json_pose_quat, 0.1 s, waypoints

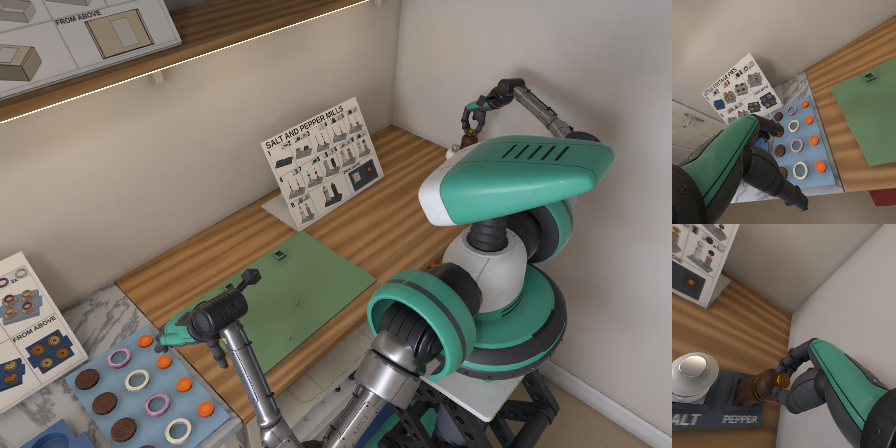R 446 -683 186, -2 0 -100, 97 -23 -2, 17, tips 15 31 124, 23 62 125, 6 64 125, -10 40 61, -21 39 55. L 342 480 240, 0 0 -100, -96 -26 0, 96, tips 15 12 123, 21 -106 124, 4 -106 125, -13 -107 122, -28 -104 102. Base. Camera -231 702 1037, 52 -55 -65, -73 -69 0
{"right": {"position": [0.446, -0.683, 0.186], "rotation": [0.006, -0.784, -0.620, 0.007], "gripper": 0.017, "thumb": [0.015, 0.031, 0.124], "index": [0.023, 0.062, 0.125], "middle": [0.006, 0.064, 0.125], "ring": [-0.010, 0.040, 0.061], "little": [-0.021, 0.039, 0.055]}, "left": {"position": [0.342, 0.480, 0.240], "rotation": [0.000, 0.795, -0.606, 0.001], "gripper": 0.096, "thumb": [0.015, 0.012, 0.123], "index": [0.021, -0.106, 0.124], "middle": [0.004, -0.106, 0.125], "ring": [-0.013, -0.107, 0.122], "little": [-0.028, -0.104, 0.102]}, "base": [0.000, 0.000, 0.000]}

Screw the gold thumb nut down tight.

{"right": {"position": [0.447, -0.683, 0.187], "rotation": [0.005, -0.933, -0.359, 0.004], "gripper": 0.002, "thumb": [0.016, 0.044, 0.120], "index": [0.022, 0.057, 0.124], "middle": [0.006, 0.057, 0.123], "ring": [-0.010, 0.041, 0.057], "little": [-0.021, 0.040, 0.052]}, "left": {"rotation": [0.004, 0.794, -0.608, 0.000]}}
